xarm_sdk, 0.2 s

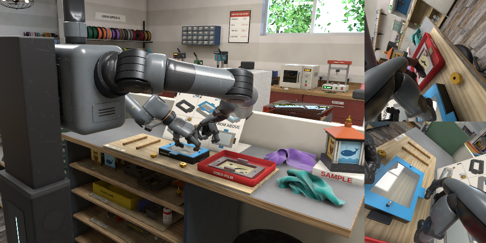R 585 -128 73, -1 -1 -100, 14 99 -1, 31, tips 18 14 109, 27 78 110, 6 44 75, -13 40 66. L 449 -134 75, 45 0 -89, -16 98 -8, 30, tips 17 -14 109, 27 -79 110, 6 -44 75, -13 -40 66. Base. Camera -472 -839 473, 75 61 -24, 63 -77 2
right.set_servo_cartesian([584.8, -128.4, 73.0, -179.7, -0.3, 172.1])
right.set_gripper_position(270)
right.move_thumb(17.5, 14.0, 109.1)
right.move_index(26.9, 78.4, 109.8)
right.move_middle(5.6, 43.7, 74.7)
right.move_ring(-13.1, 40.5, 66.5)
left.set_servo_cartesian([449.4, -134.0, 75.2, -174.8, 26.4, -168.4])
left.set_gripper_position(268)
left.move_thumb(17.2, -14.4, 108.7)
left.move_index(26.9, -78.8, 110.3)
left.move_middle(5.6, -43.5, 75.0)
left.move_ring(-13.1, -40.2, 66.3)
base.move(0.0, 0.0, 0.0)

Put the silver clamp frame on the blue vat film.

right.set_servo_cartesian([584.6, -177.5, 75.5, -179.8, -0.8, 172.5])
right.set_gripper_position(273)
right.move_thumb(17.6, 13.8, 109.1)
right.move_index(26.3, 78.6, 109.8)
right.move_middle(5.6, 43.7, 74.3)
right.move_ring(-13.2, 40.5, 66.6)
left.set_servo_cartesian([455.4, -182.1, 78.3, -175.4, 24.4, -168.4])
left.set_gripper_position(273)
left.move_thumb(16.9, -14.7, 109.1)
left.move_index(27.3, -78.9, 110.4)
left.move_middle(5.6, -43.6, 74.7)
left.move_ring(-13.3, -40.0, 66.2)
